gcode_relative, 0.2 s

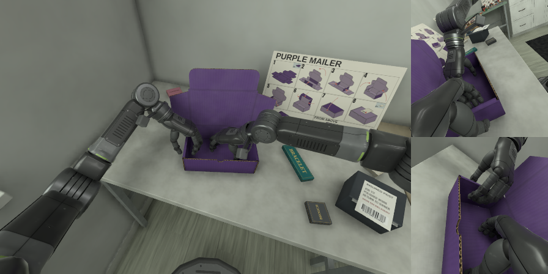R 500 -41 17, 1 2 -100, 52 85 2, 80, tips 16 -1 124, 21 94 125, 4 94 125, -12 95 122, -27 95 107. L 478 90 58, -23 -5 -97, -3 100 -5, 33, tips 15 -23 125, 20 -70 125, 4 -70 125, -12 -71 122, -27 -73 109. Base. Head 3 44. Camera 109 4 545, 67 4 -74, 5 -100 0

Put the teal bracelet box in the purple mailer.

T1 G91 G1 X-0.2 Y0.0 Z0.3 A0.0 B0.0 C0.0 S65.8
T2 G91 G1 X-1.0 Y0.7 Z18.2 A0.1 B-6.5 C0.1 S32.4
T2 M100 (index) 1.0 -0.8 0.0
